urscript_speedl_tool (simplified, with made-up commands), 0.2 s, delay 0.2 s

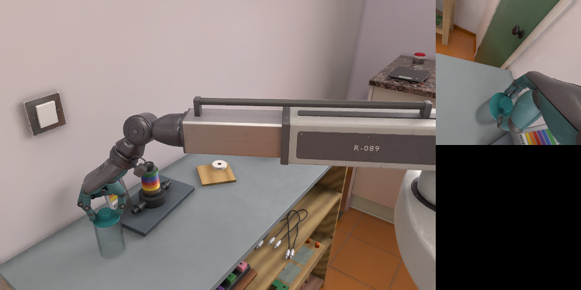R -273 552 671, 0 100 1, -97 0 -24, 45, tips 15 17 122, 23 77 123, 6 78 123, -9 32 78, -18 32 70. Base. Camera 1535, 0 48 87, 100 1 0

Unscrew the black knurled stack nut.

speedl(in_tool([-0.054, -0.037, -0.101, 0.00, -0.01, 0.75]), a=5)
rq_move(131)
set_thumb([0.000, 0.000, 0.000])
set_index([0.000, 0.000, 0.000])
set_middle([0.000, 0.000, 0.000])
set_ring([0.000, 0.000, 0.000])
set_little([0.000, 0.000, 0.000])
set_base([0.000, 0.000, 0.00])
